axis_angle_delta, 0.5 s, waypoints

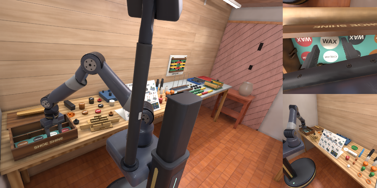R 390 393 64, 1 0 -100, -32 95 0, 55. Base. Camera -441 472 688, 69 -61 -39, -61 -78 12

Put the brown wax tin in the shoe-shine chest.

position: 5.3 -5.5 6.0; rotation: -0.18 0.44 0.88 5.9; gripper: 5.9
base: 0.0 0.0 0.0
